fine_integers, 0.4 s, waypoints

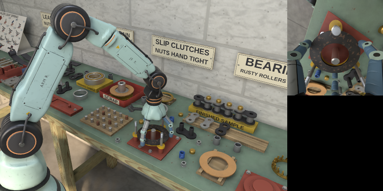R 371 -225 52, 0 -1 -100, 100 0 0, 128, tips 0 -73 148, 62 36 147, -62 35 147. Base. Camera -337 -685 707, 71 51 -49, 59 -81 0
37142,-22514,5229,22124,22219,-30,12785,0,-7345,14751,6187,3555,14698,-6168,3512,14695,0,0,0

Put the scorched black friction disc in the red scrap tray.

37153,-22520,7648,22122,22217,-25,11179,0,-6452,14842,4907,2809,14869,-4896,2842,14883,1,-4,0
